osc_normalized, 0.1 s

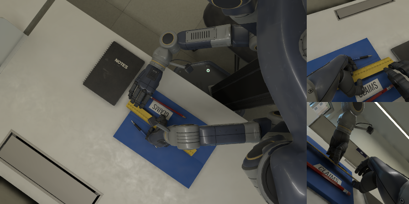R 332 -19 50, 51 52 -68, 40 56 72, 23, tips 15 28 124, 21 65 125, 4 66 126, -12 67 122, -28 69 109. L 298 67 19, -2 -56 -83, -68 -60 42, 18, tips 17 -23 107, 17 -68 108, 6 -44 68, -10 -41 60, -22 -40 54. Camera 306 69 943, -2 -9 -100, -98 19 0

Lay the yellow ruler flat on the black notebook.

[0.033, 0.030, -0.022, 0.000, 0.000, 0.000, 0.53, 0.000, 0.000, 0.000, 0.000, 0.000, 0.000, 0.000, 0.000, 0.000, 0.000, 0.000, 0.000, 0.000, 0.000, 0.000, 0.000, 0.000, 0.000, 0.000, 0.000, 0.000, 0.68, 0.000, 0.000, 0.000, 0.000, 0.000, 0.000, 0.000, 0.000, 0.000, 0.000, 0.000, 0.000, 0.000, 0.000, 0.000]
